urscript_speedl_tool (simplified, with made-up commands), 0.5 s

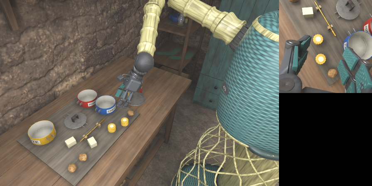R -66 623 705, -45 89 -10, -20 1 98, 67. Base. Camera 824, 3 63 77, 100 -4 0

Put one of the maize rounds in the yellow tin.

speedl(in_tool([-0.082, 0.010, 0.137, -0.01, -0.07, 0.02]), a=5)
rq_move(103)
set_base([0.000, 0.000, 0.000])
